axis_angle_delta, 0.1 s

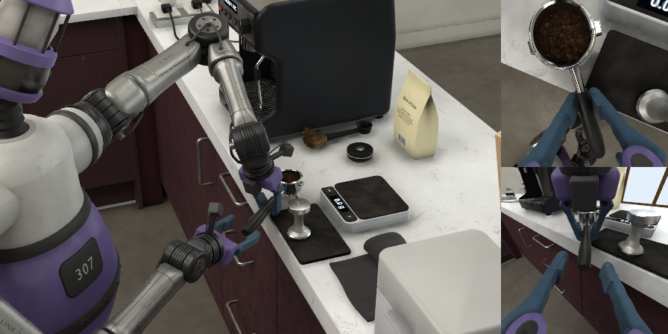R 344 309 32, 8 97 -25, 96 -14 -26, 52. L 359 423 31, 5 31 -95, 99 -15 0, 15. Camera 1050 -983 1067, -40 76 -51, 89 45 -2

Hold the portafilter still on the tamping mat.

right position: 0.0 0.2 -0.1
left position: 0.0 0.0 0.1; rotation: 0.94 -0.33 -0.08 0.3; gripper: 0.0
